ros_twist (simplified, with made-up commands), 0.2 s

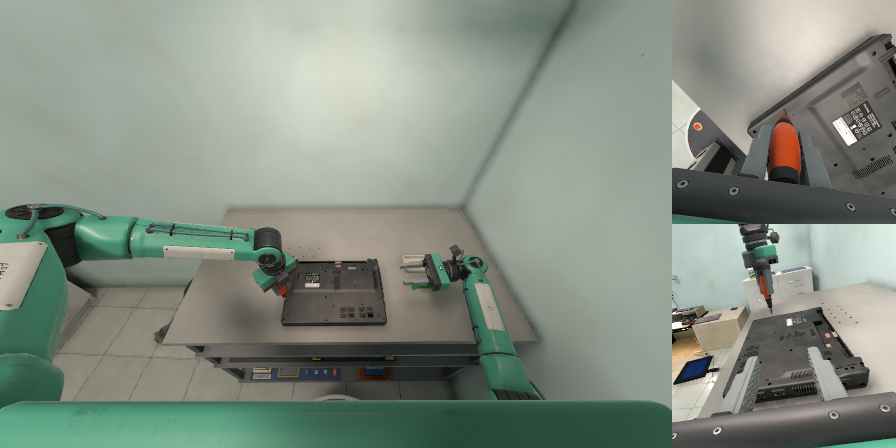R 525 -228 119, 0 99 -12, 100 1 0, 50. L 475 168 121, 0 0 -100, 69 -72 0, 26. Base. Head 0 46. Camera 135 0 759, 69 0 -72, 0 -100 0

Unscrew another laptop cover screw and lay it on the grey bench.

right_twist: {linear: {x: 0.000, y: 0.000, z: 0.000}, angular: {x: 0.00, y: 0.00, z: 0.00}}
right_gripper: {position: 0.050}
left_twist: {linear: {x: -0.002, y: -0.003, z: 0.000}, angular: {x: 0.01, y: 0.01, z: 2.23}}
left_gripper: {position: 0.000}
cmd_vel: {linear: {x: 0.000, y: 0.000}, angular: {z: 0.00}}
head: {pan: 0.00, tilt: 0.00}
